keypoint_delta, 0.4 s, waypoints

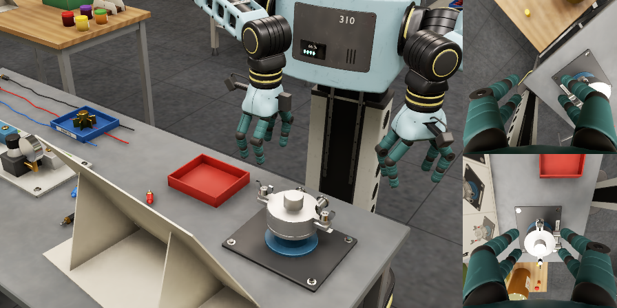R 58 544 912, 0 100 0, 61 0 80, 61, tips 19 -39 131, 19 39 131, -19 39 131, -19 -39 131. L 313 541 810, 1 100 0, -98 1 -18, 62, tips 19 39 131, 19 -39 131, -19 -39 131, -19 39 131. Base. Camera 756, -1 52 85, 100 1 0

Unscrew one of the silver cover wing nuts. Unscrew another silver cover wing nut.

R500500500508500510493500490t500508499i500489499m500489499r500511499 L386503515528499465467501532t500492499i500511499m500511499r500489499 B500500500
